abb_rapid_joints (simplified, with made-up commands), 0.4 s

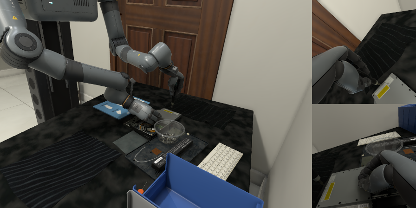R joints 35 13 -81 75 150 44 -26, 471 158 533, 25 74 -63, 95 -32 0, 0, tips 17 42 123, 24 54 125, 6 44 71, -13 41 63. L joints 5 9 -23 93 -27 -103 96, 482 272 623, -5 3 -100, -20 -98 -2, 8, tips 17 -34 123, 25 -58 124, 6 -59 124, -14 -43 56. Torso joints 527. Base. Camera 883 -468 960, -50 74 -44, 81 59 7
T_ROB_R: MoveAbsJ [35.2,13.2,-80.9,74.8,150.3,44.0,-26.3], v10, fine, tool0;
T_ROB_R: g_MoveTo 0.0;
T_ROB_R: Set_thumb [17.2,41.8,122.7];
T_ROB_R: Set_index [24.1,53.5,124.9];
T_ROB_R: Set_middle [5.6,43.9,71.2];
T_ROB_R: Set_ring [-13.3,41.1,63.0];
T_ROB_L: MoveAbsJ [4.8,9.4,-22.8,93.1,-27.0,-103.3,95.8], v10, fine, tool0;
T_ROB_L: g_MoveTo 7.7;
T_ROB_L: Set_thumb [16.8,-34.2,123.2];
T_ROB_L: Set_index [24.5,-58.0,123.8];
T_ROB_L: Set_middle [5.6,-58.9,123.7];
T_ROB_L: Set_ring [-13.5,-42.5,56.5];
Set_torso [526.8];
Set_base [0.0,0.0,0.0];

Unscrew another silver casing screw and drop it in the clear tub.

T_ROB_R: MoveAbsJ [35.1,12.9,-80.9,74.4,150.1,44.0,-26.2], v10, fine, tool0;
T_ROB_R: g_MoveTo 0.2;
T_ROB_R: Set_thumb [16.1,42.5,122.5];
T_ROB_R: Set_index [24.0,51.5,124.3];
T_ROB_R: Set_middle [5.6,43.9,71.6];
T_ROB_R: Set_ring [-13.2,41.1,62.9];
T_ROB_L: MoveAbsJ [-3.9,24.4,-27.0,107.6,-15.6,-81.3,66.7], v150, fine, tool0;
T_ROB_L: g_MoveTo 0.0;
T_ROB_L: Set_thumb [22.1,-69.3,106.1];
T_ROB_L: Set_index [23.5,-39.7,115.7];
T_ROB_L: Set_middle [5.6,-39.1,112.0];
T_ROB_L: Set_ring [-13.4,-42.4,56.6];
Set_base [0.0,0.3,0.0];
